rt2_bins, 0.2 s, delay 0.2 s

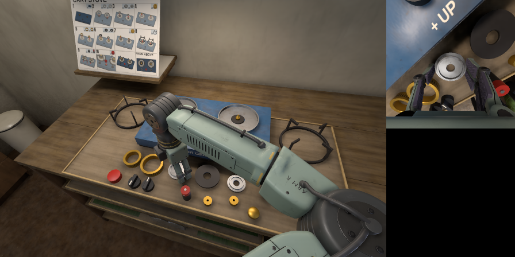R 574 191 30, 0 0 -100, -31 -95 0, 66. Base. Camera 390 -68 554, 49 46 -74, 62 -78 -8

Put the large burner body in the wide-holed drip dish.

0 131 130 158 128 128 128 134 128 128 128
